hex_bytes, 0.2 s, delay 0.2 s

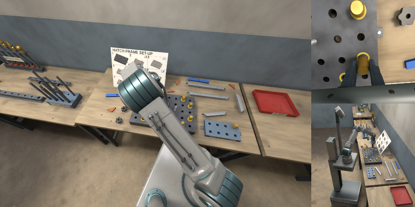R -104 638 494, 0 100 0, -98 0 18, 23. Base. Head 26 56. Camera 725, 0 83 56, 100 0 0

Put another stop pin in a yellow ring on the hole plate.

80380A80B800800800FFF800800800800800
